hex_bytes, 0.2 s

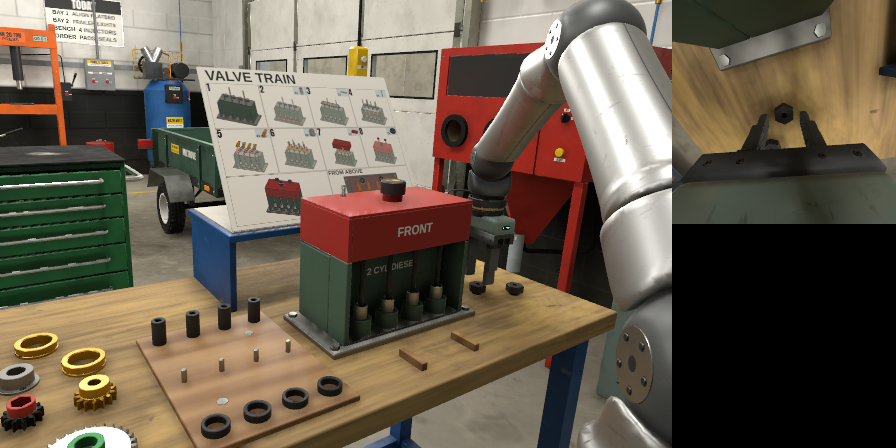R 290 332 911, 0 100 0, -41 0 91, 44. Base. Camera 366, 1 26 97, 100 -4 0

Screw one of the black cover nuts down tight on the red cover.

7FA8048BA800800800990800800800
